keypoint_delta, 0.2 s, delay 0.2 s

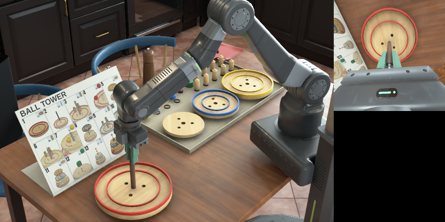R -114 1001 1269, 0 100 0, 66 0 -75, 15. Base. Camera 1152, 0 55 84, 100 1 0

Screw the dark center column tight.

R500501500485499507513499493 B500500500
